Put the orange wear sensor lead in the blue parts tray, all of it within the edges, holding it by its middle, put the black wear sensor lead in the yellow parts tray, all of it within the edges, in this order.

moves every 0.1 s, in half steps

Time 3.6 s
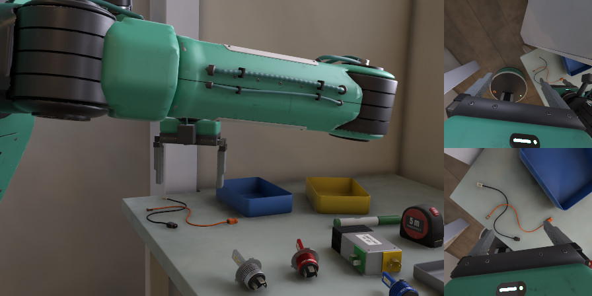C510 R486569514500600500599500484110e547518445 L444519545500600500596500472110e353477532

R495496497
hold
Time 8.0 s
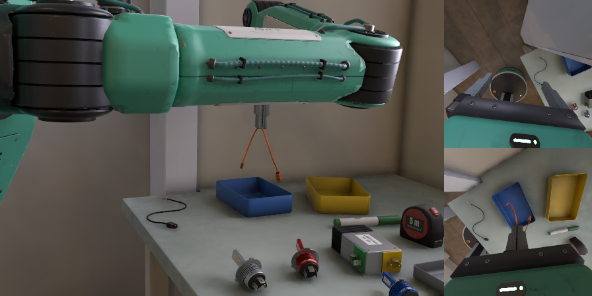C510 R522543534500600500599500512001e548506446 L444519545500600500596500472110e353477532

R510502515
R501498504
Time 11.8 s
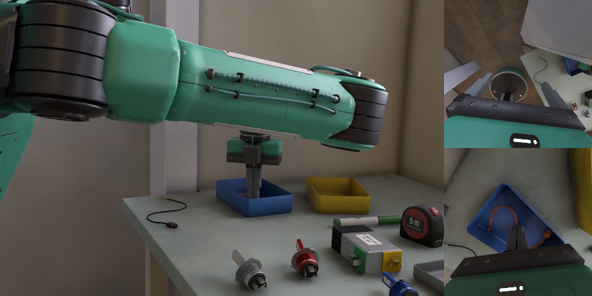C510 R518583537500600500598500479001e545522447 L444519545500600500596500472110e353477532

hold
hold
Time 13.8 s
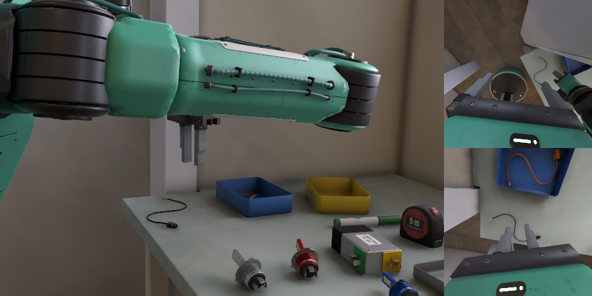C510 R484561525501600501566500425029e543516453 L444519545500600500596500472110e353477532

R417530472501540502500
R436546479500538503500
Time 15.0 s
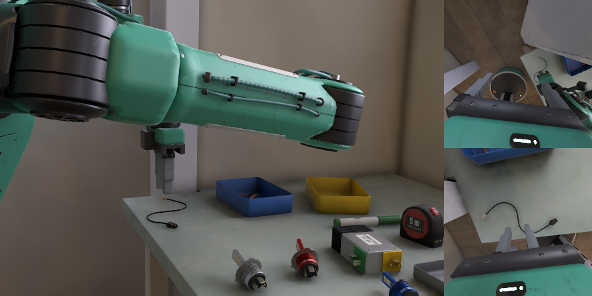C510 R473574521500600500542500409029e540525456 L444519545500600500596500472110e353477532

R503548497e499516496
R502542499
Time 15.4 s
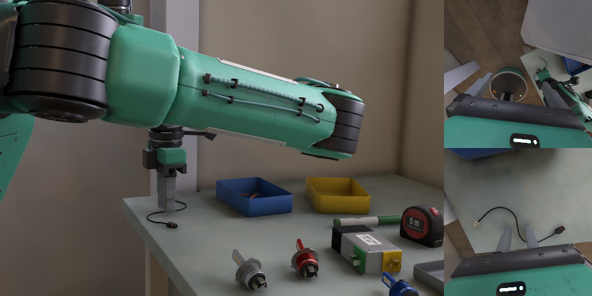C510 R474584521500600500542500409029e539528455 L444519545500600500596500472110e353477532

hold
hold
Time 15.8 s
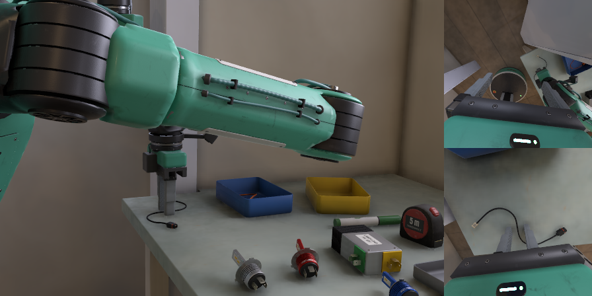C510 R473585521500600500541500409016e539528455 L444519545500600500596500472110e353477532

hold
hold
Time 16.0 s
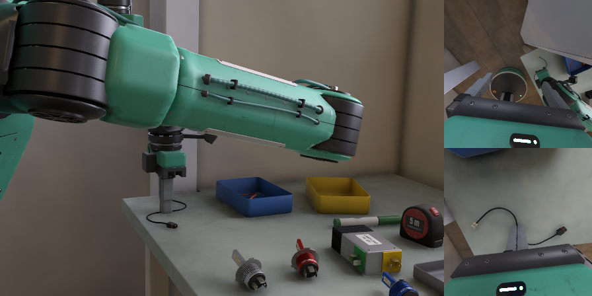C510 R473585521500600500541500409001e539529455 L444519545500600500596500472110e353477532

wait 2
R502488493
R507472486
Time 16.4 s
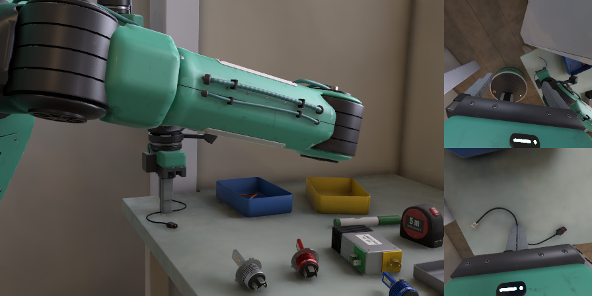C510 R474585520500600500541500409001e540528455 L444519545500600500596500472110e353477532

R513454478500498500500
R518442469500496500500
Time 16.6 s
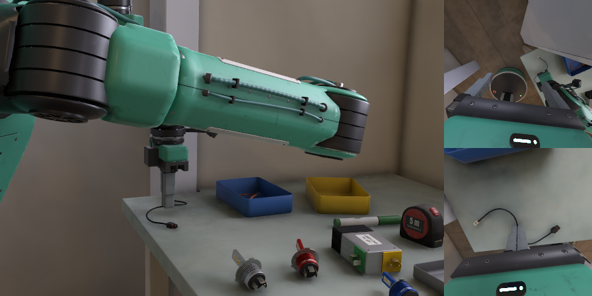C510 R475580518500600500541500409001e541526453 L444519546500600500596500472110e353477532

R521432460500492500500
R526424454502488499500
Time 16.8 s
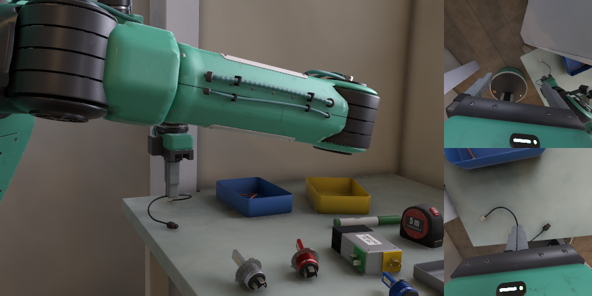C510 R477574514500600500544500410001e544523449 L444519545500600500596500472110e353477532

R526426451500486500500
R526426454500482500500e525460459
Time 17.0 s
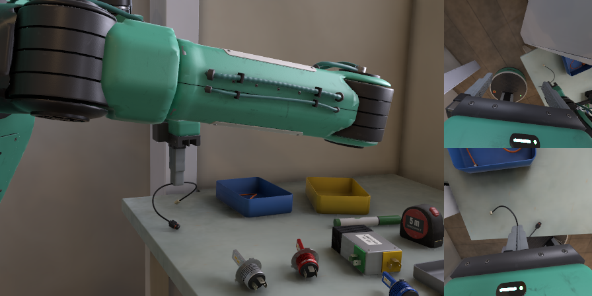C510 R480566509500600501548501412001e547520445 L444519545500600500596500472110e353477532

R521426463499480498500
R516426473499480498500
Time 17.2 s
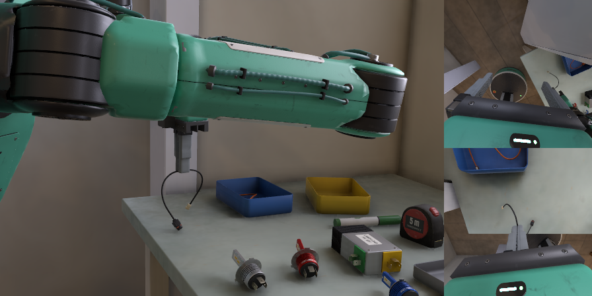C510 R483558505501600501554501416001e549515441 L444519545500600500596500472110e353477532

R518428487497478500500
R527432500500478500500
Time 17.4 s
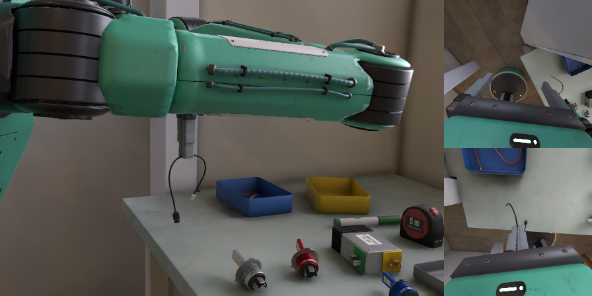C510 R484553504500600501559500419001e550512439 L444519545500600500596500472110e353477532

R539444514500478500500
R552456523500480500500
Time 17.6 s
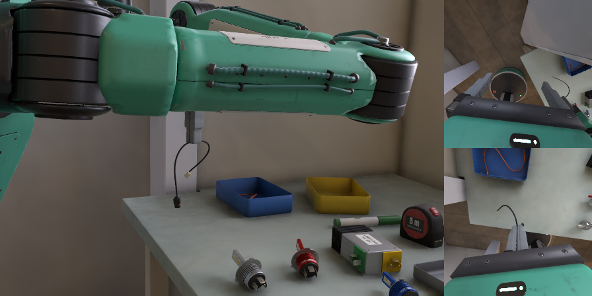C510 R489545505500600501567501426001e551510438 L444519545500600500596500472110e353477532

R573470532499480498500
R587482539499480498500
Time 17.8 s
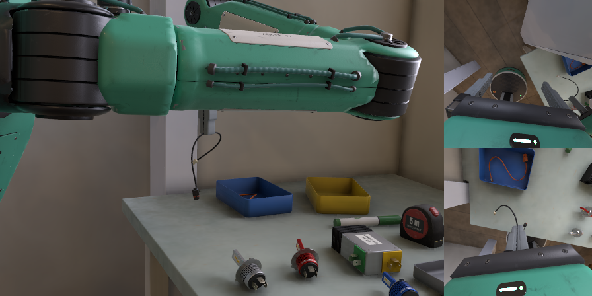C510 R496542509500600501572500431001e552509437 L444519545500600500596500472110e353477532

R596492541500480500500
R599500541502480499500
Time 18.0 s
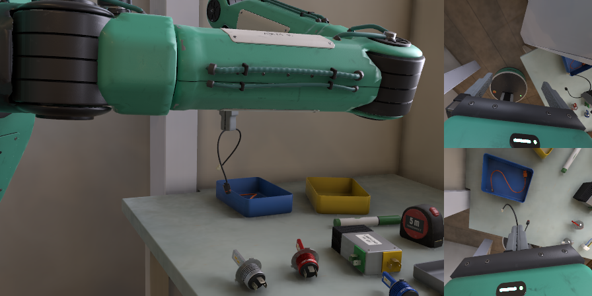C510 R507541513500600500577500437001e552509435 L444519545500600500596500472110e353477532

R602502541502480499500e502494496
R601502542500480497500e500490503
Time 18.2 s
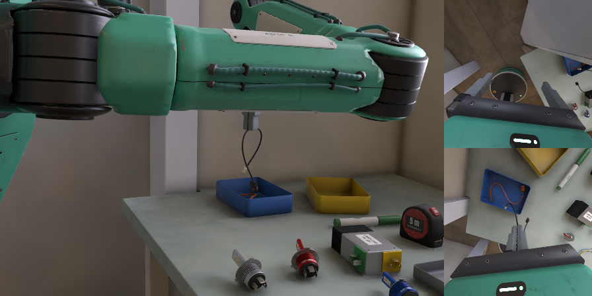C510 R517541518500600500582500442001e553508434 L444519545500600500596500472110e353477532

R601502542502480499500
R601502542502480499500
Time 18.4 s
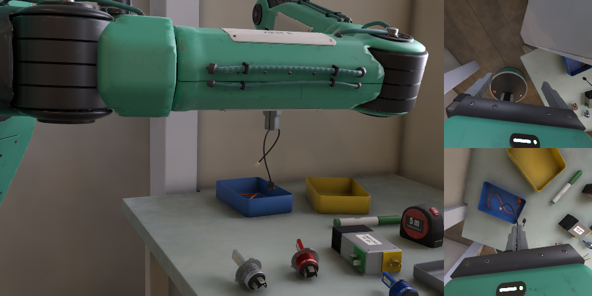C510 R528542523500600500586500449001e552508435 L444519545500600500596500472110e353478532

R601502542502480499500
R601502542500480497500
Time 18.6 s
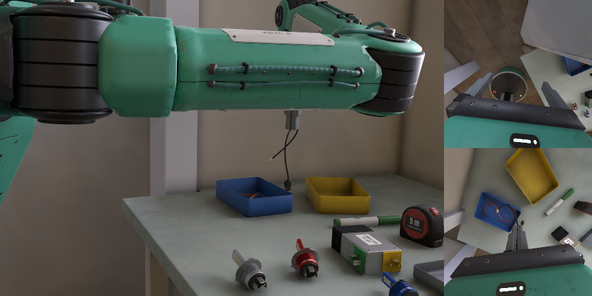C510 R539542527499600500589501455001e552507437 L444519545500600500596500472110e353478532

R601502542500480497500
R598502542500482497500
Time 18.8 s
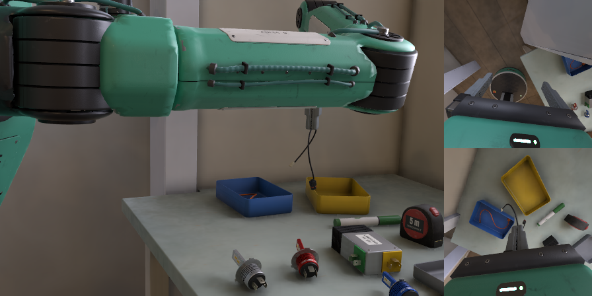C510 R550542532499600500592500462001e550507440 L444519545500600500596500472110e353478532

R588502537503484497500
R572502530503486497500
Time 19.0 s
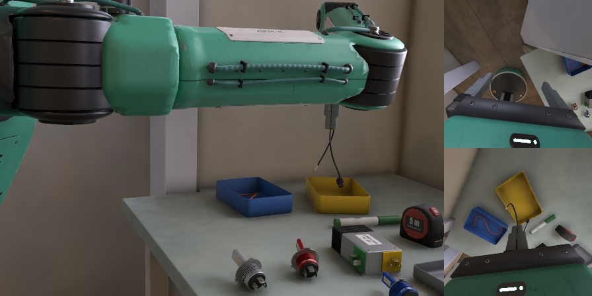C510 R558543535499600500594501466001e548506445 L444519545500600500596500472110e353478532

R551500522500490497500
R536500517500492497500
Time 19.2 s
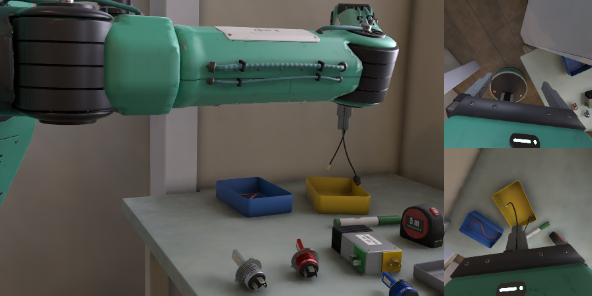C510 R565543538499600500596501471001e546506448 L444519545500600500596500472110e353478532

R518498508
R504498502
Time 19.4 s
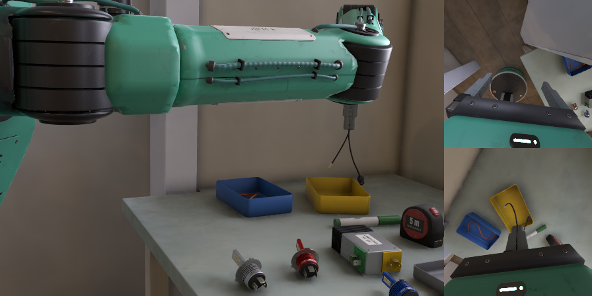C510 R568543540500600500596500473001e545505450 L444519545500600500596500472110e353478532

hold
hold
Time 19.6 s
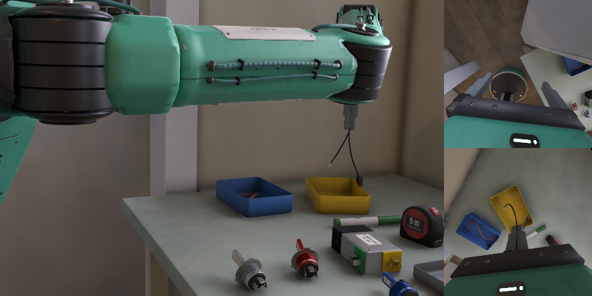C510 R568543540500600500596500473001e545505450 L444519545500600500596500472110e353478532

hold
hold
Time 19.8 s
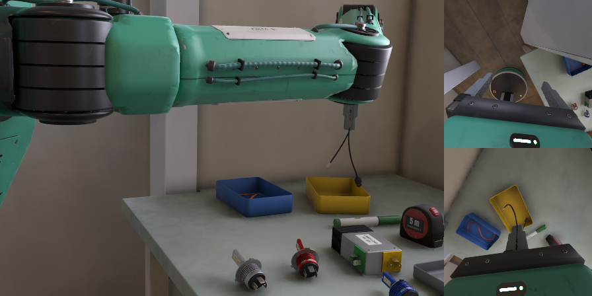C510 R568543540500600500596500473001e545505450 L444519545500600500596500472110e353478532

hold
hold
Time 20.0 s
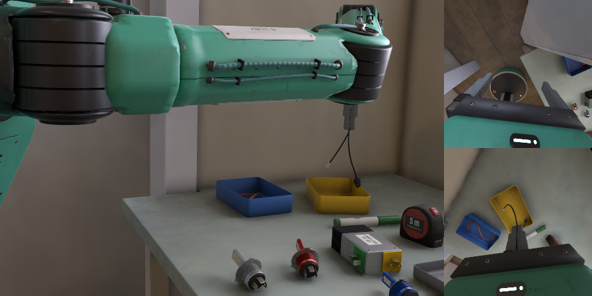C510 R568543540500600500596500473001e545505450 L444519545500600500596500472110e353478532

hold
hold
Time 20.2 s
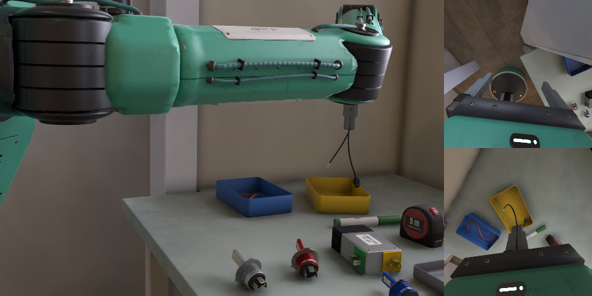C510 R568543540500600500596500473001e545505450 L444519545500600500596500472110e353478532

hold
hold
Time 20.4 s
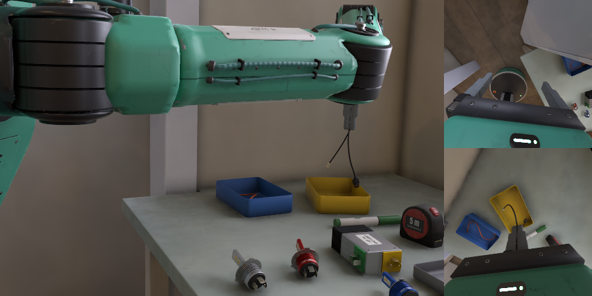C510 R568543540500600500596500473001e545505450 L444519545500600500596500472110e353478532

hold
hold
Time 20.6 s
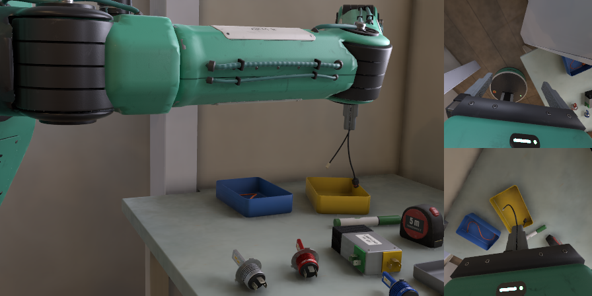C510 R568543540500600500596500473001e546505450 L444519545500600500596500472110e353478532

R496520498e498504507
R493546498e500514500
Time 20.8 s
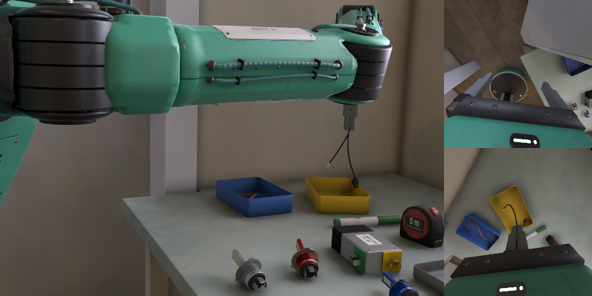C510 R568545540500600501596500473001e546505450 L444519545500600500596500472110e353477532

R490560498500502500500
R490558501500508500500
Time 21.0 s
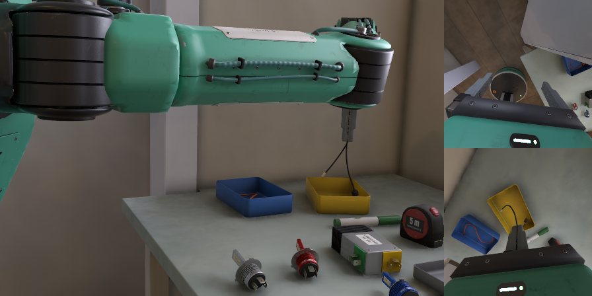C510 R568551540500600500596500473001e546508449 L444519545500600500596500472110e353477532

R487550506500520500500
R485544510500530500500
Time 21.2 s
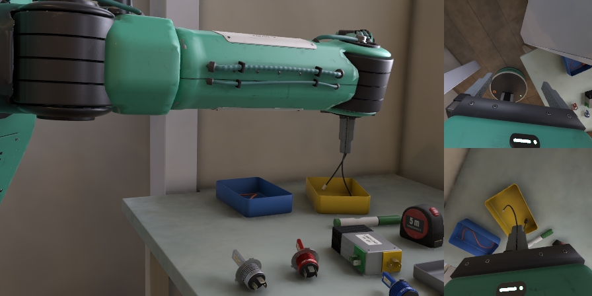C510 R567557541500600500594500466001e546510449 L445519545500600500596500472110e353477532

R485542510500534500500
R489542509502532499500
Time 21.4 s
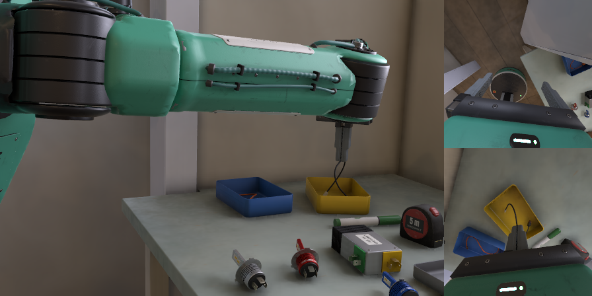C510 R565562542500600500589500455001e545513450 L444519545500600500596500472110e353477532

R493548504502522499500
R494552502500512500500
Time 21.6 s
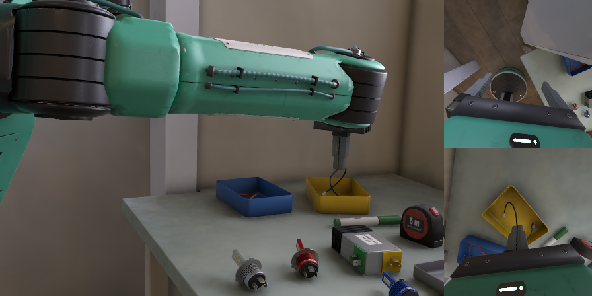C510 R565566543501600501586500448001e545515451 L444519545500600500596500472110e353477532

R494556500500508500500
R494554500500506500500
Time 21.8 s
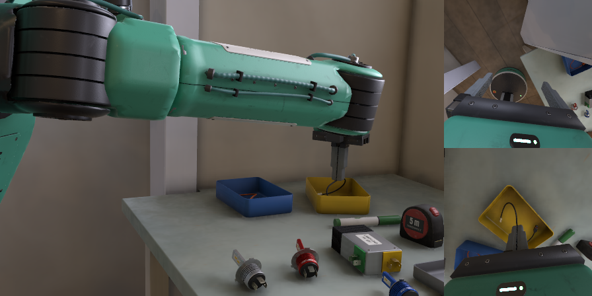C510 R564573543500600500583500445001e544518451 L444519545500600500596500472110e353477532

R496550498500506500500
R496542498e492512509
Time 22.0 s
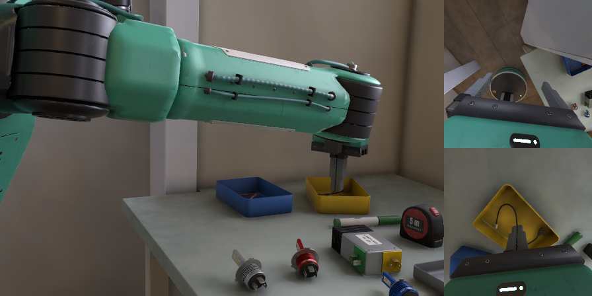C510 R564578543500600500582500443001e543520451 L444519545500600500596500472110e353477532

R497524497e494508505
R499504498e494504505
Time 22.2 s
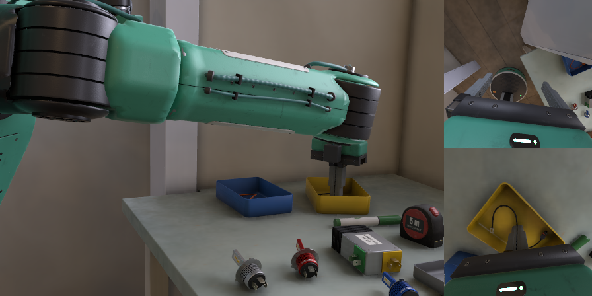C510 R564583543500600500582500442001e543521451 L444519546500600500596500472110e353477532

hold
hold
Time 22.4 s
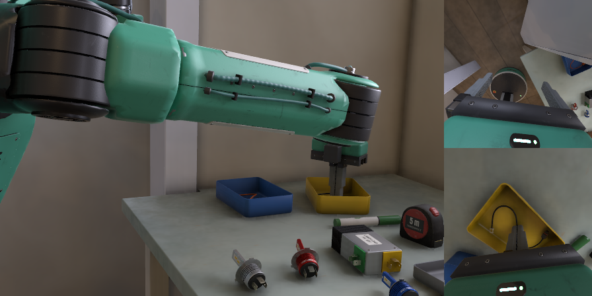C510 R564583543500600500582500442001e543521451 L444519545500600500596500472110e353477532

hold
hold
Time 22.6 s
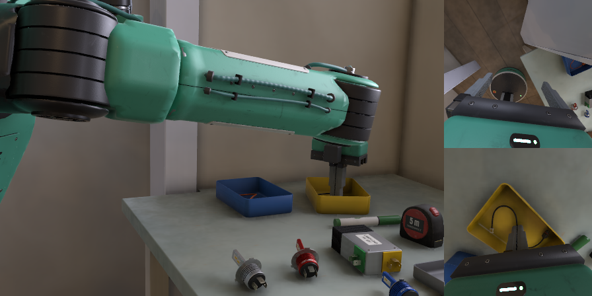C510 R564583543500600500582500442001e543521451 L444519545500600500596500472110e353477532

hold
hold
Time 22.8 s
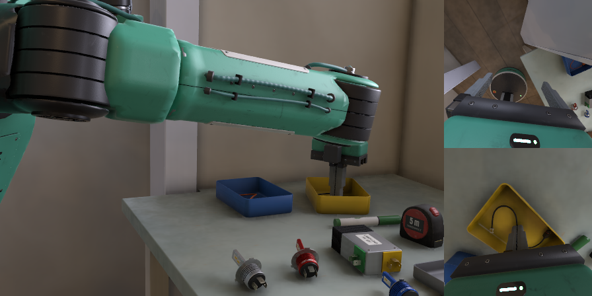C510 R564583543500600500582500443001e543521451 L444519545500600500596500472110e353477532

R497498497500502500500
hold
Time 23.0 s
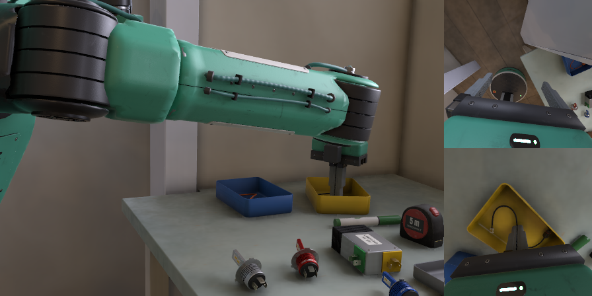C510 R564583543500600500582500442001e543521451 L444519545500600500596500472110e353477532

hold
hold
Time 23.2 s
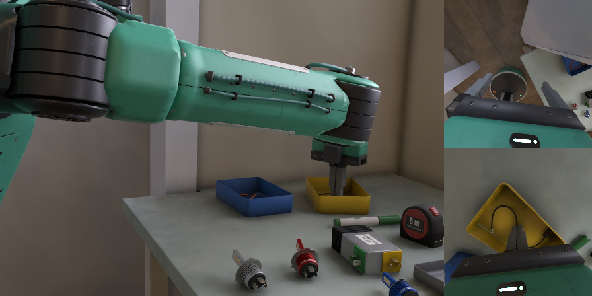C510 R564583543500600500581500442001e543521451 L444519545500600500596500472110e353477532

hold
hold
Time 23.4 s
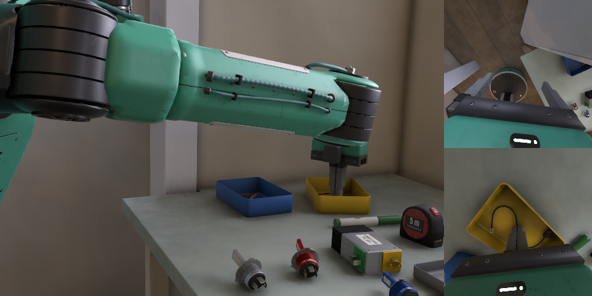C510 R564583543500600500581500442001e543521451 L444519545500600500596500472110e353477532

hold
R497496500500500500518
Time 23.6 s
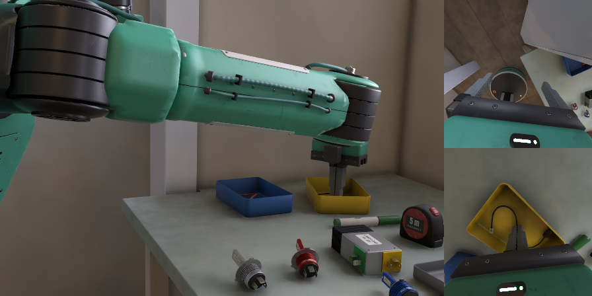C510 R564583543500600500581500442001e543521451 L444519545500600500596500472110e353477532

hold
hold
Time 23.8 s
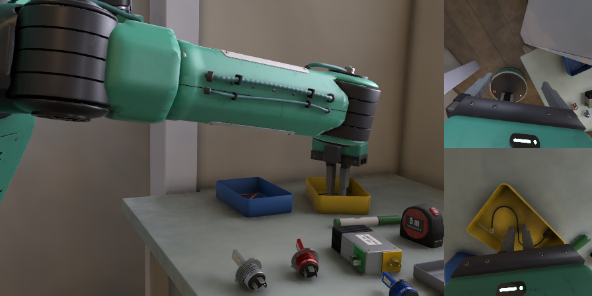C510 R564583543500600500581500442019e543521452 L444519545500600500596500472110e353477532

hold
R497482497
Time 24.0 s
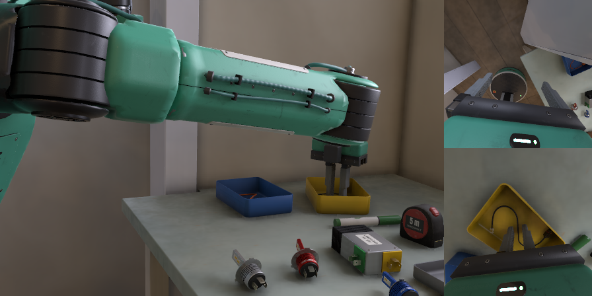C510 R564583543500600500581500442019e543521452 L444519545500600500596500472110e353477532

R497454497
R497422497502500499518
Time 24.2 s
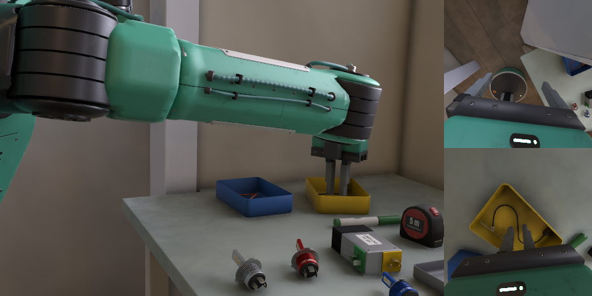C510 R564581543500600500581500442019e544520451 L444519545500600500596500472110e353477532

R496400495
R489394488500500500529
